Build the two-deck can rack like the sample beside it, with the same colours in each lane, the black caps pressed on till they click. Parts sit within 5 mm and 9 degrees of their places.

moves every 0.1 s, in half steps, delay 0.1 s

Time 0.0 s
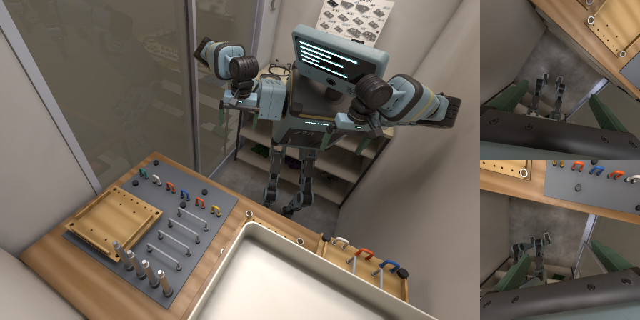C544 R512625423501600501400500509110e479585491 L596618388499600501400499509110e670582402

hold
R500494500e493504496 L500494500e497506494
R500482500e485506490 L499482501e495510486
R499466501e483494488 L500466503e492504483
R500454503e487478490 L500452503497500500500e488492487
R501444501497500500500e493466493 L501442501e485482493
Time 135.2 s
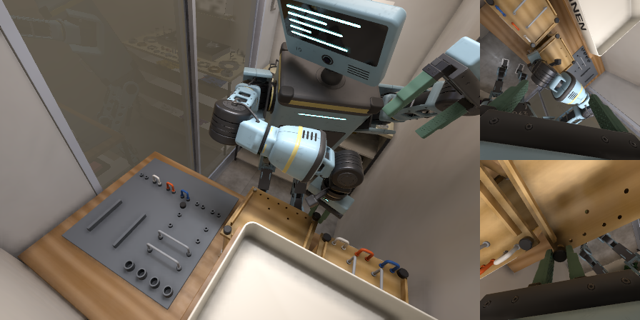C544 R573646341500600501430500572023e502584370 L578552331457590502411458484110e643551373

hold
hold
R497504500
R497508500499500501500
R499510499
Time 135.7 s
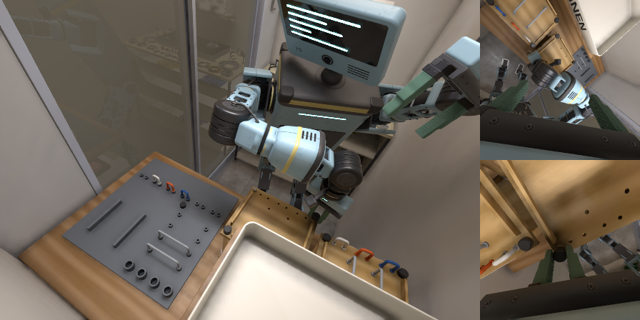C544 R572646341500600500430500572023e501584371 L578552331457590502411458484110e643551373

R501508499
R500506500
R500504500
R500506500
R500508500
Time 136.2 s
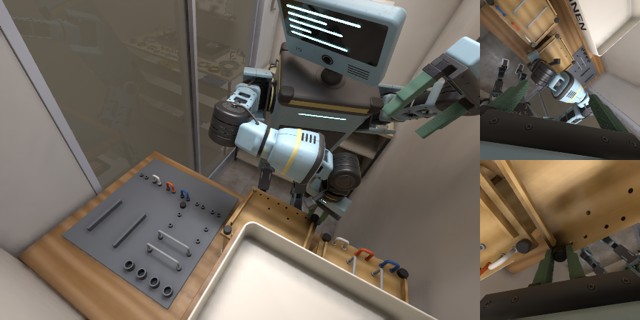C544 R572648341499600500430500572023e501584370 L578552331457590502411458484110e643551373

R500510500
R500510500
R500510500
R500512500
R500516500
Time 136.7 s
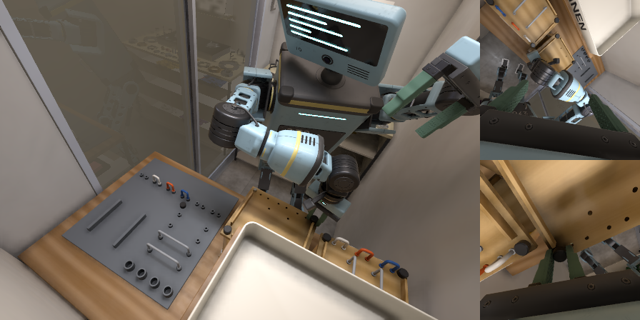C544 R572650341500600500430500572023e501585370 L578552331457590502411458484110e643551373

R499520501
R497524500
R497528500
hold
hold
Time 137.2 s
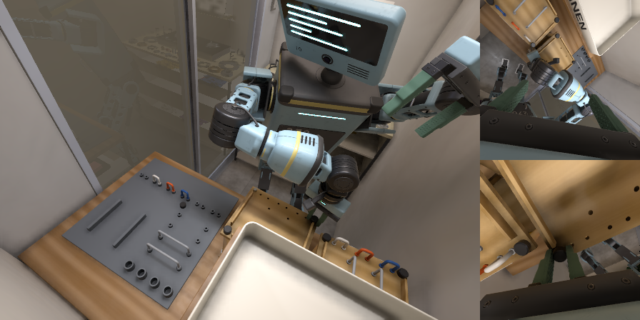C544 R573650341500600499430501572023e501586370 L578552331457590501411458484110e644551373

hold
R497514500
R497502500
R499500499
R500500500500500500510
R499500501500500500506
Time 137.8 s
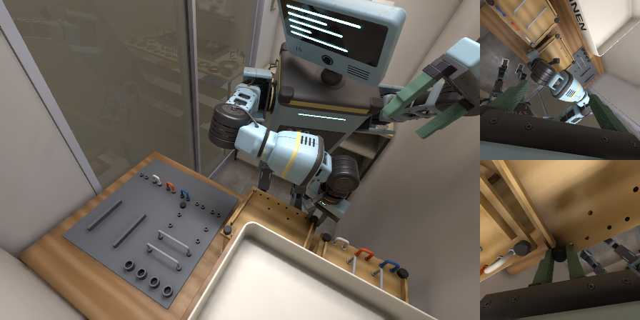C544 R572650341500600500430500572023e501586370 L578552330457590502411458484110e643551373

hold
hold
R501496499
R500474500
R496450501
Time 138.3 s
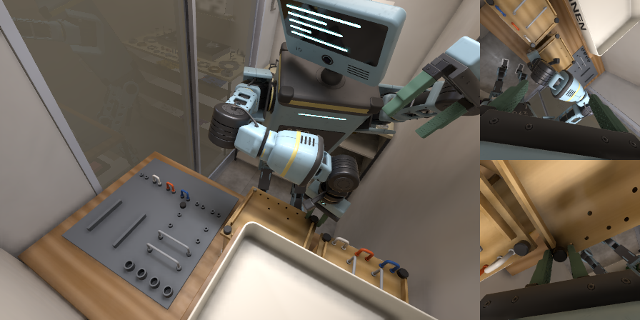C544 R572649341500600500430500572029e501586370 L578552331457590502411458484110e643551373

R474438508500502500503
R449442519500504500504
R422462528500506500500e427476537
R403486532500506500503e414488546
R397496535501506501500e408500552
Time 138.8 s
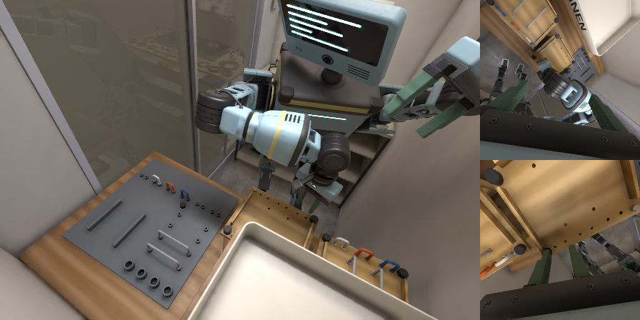C544 R560636345500600499433500574036e491579376 L578552331457590502411458484110e644551373

R396498536501506501500e412508556
R396498536500506500500e411510566
R396500536500506500503e418512570
R396502536501506501500e425518572
R397510535503506500500e429524576
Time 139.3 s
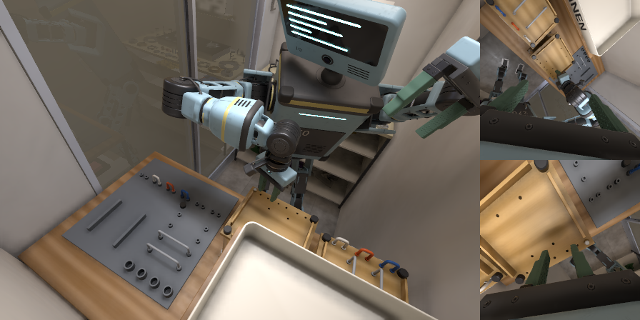C544 R532636354500600499437500577039e467581392 L578552331457590502411458484110e644551373

R399520533e433530581
R400528535500504500503e442532584
R403538535501506501500
R409546532501506501500
R412556529500506500500
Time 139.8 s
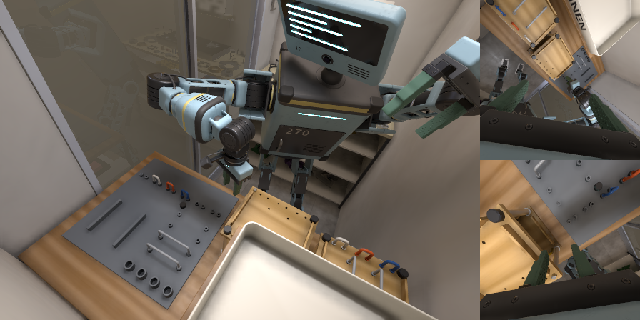C544 R505643363500600500440500580042e450589414 L578552331457590502411458484110e644551373

R414562529500506500500
R416564528
R416564528500504503500
R417564529501506501500
R417564529500506500500
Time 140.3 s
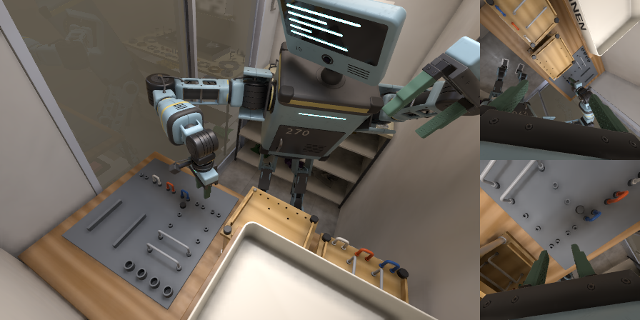C544 R482659371500600500444500583042e442600435 L578552331457590502411458484110e644551373

R420566527
R429566524500504500500
R450564517
R469560511
R486554505
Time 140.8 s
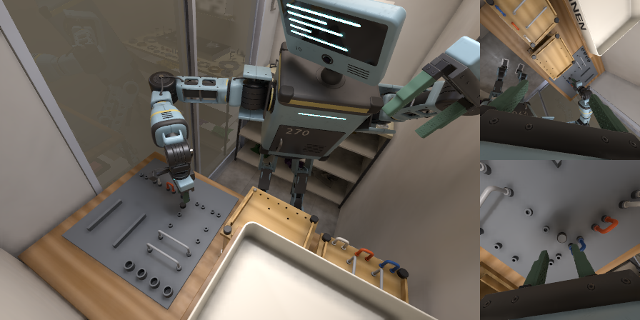C544 R465677377501600500447500585042e441605448 L578552331457590502411458484110e644551373

R494546500499502501500
R500528500
R500510500
hold
hold
R501514499500500500497
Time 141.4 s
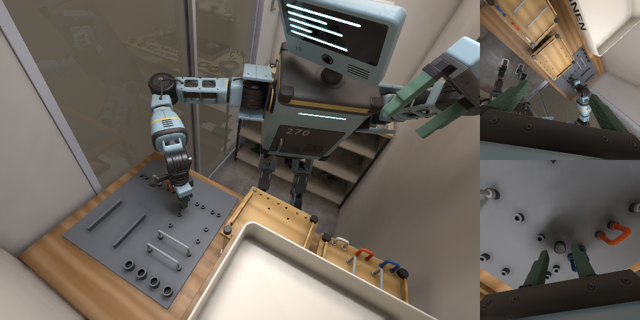C544 R464685377500600500448500585042e441606447 L578552331457590502411458484110e644551373

R501528499500498500491
R500532500
R501528501
R500518500
hold
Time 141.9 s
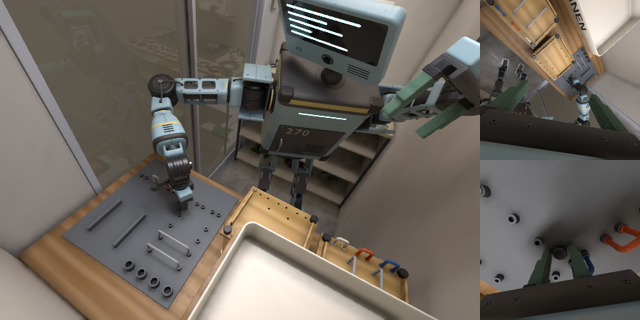C544 R464691377501600500447500585033e441607445 L578552331457590502411458484110e644551373

hold
R501500501500500500467
hold
R500500500
hold
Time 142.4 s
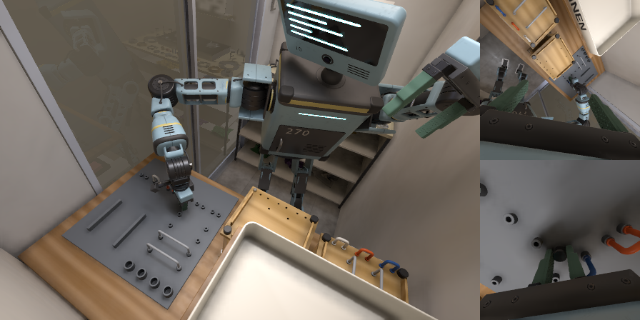C544 R464692377500600500447500585023e441607445 L578552331457590502411458484110e644551373

R500496500
R501472499
R506446497500502500500
R520426498500504500500
R540418495500506500500
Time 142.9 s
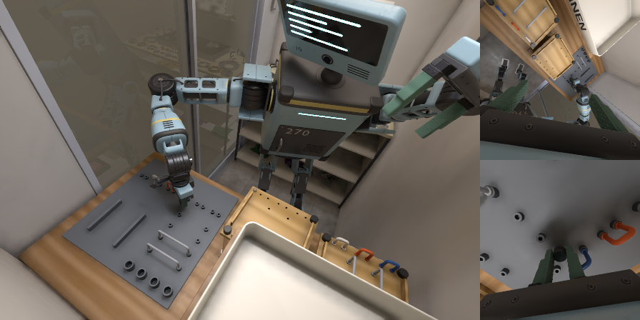C544 R465684377500600500448500585023e441606447 L578552331457590502411458484110e644551373

R562422490501508499500
R581430486501510499500
R591436485500512500500e503480445
R592438486500512500500e506470436
R594438485501512499500
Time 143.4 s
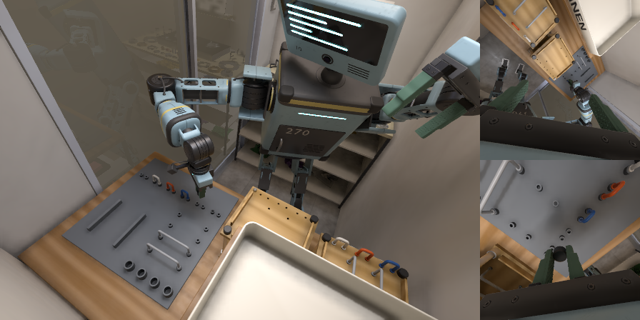C544 R484664374500600500456500590023e441603440 L578552331457590502411458484110e644551373

R592440486501514499500
R594438485500514500500
R594438485500512500500
R594438485501512499500e534454417
R594442485501514499500e543446423
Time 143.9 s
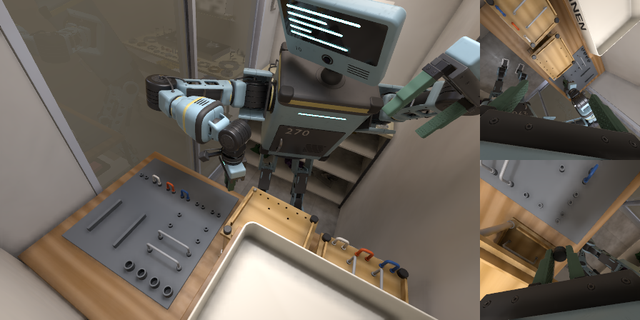C544 R509648371500600500466499594023e447594420 L578552331457590502411458484110e643551373

R591460485499512499500
R582482488499510499500
R553514491500508500500
R521534496
R503528500
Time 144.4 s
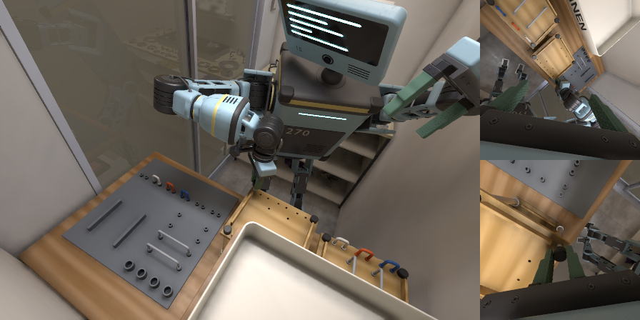C544 R528643368499600501476499597023e458584401 L578552331457590502411458484110e644551373

hold
R500502500
hold
hold
hold
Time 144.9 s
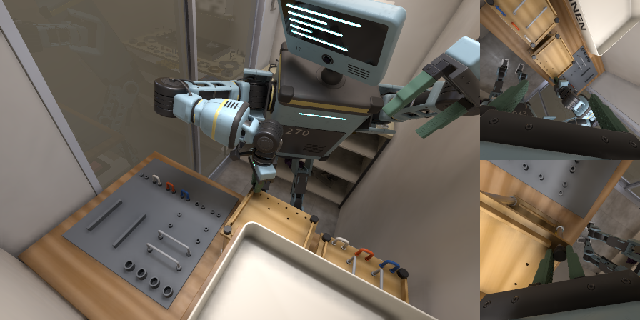C544 R528646368499600501476499597023e458586400 L578552331457590502411458484110e644551373

R500502500
R500506500
R500508500
R500508500
R500506500
R500506500
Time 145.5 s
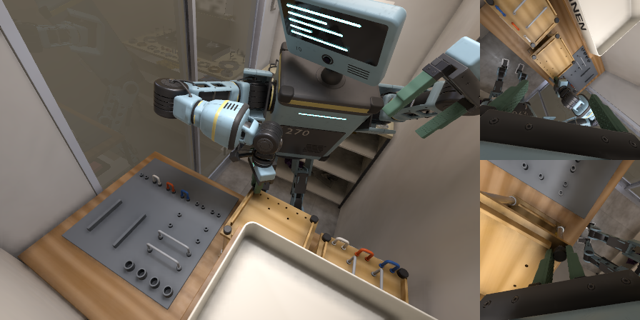C544 R528647368499600500476499597023e458587400 L578552331457590502411458484110e644551373

R500506500
R500508500
R500510500
R500510500
R500510500
